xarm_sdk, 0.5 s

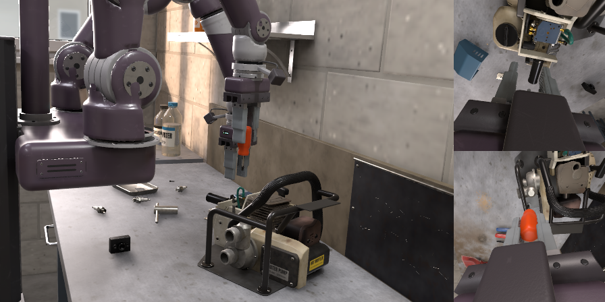R 343 -118 1213, 0 0 -100, 93 36 0, 25. L 426 66 1082, -1 0 -100, -93 -38 1, 37. Base. Camera -171 -1049 1394, 44 87 -20, 89 -44 5
right.set_servo_cartesian([343.2, -118.2, 1212.8, 179.9, 0.0, 111.3])
right.set_gripper_position(228)
left.set_servo_cartesian([426.3, 65.6, 1082.3, 179.7, 0.0, -67.8])
left.set_gripper_position(334)
base.move(0.0, 0.0, 0.0)

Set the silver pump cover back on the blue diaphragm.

right.set_servo_cartesian([342.9, -117.2, 1213.1, 179.9, 0.1, 111.4])
right.set_gripper_position(0)
left.set_servo_cartesian([436.5, 176.9, 1045.4, 179.7, 0.2, -68.3])
base.move(0.0, -0.2, 0.0)
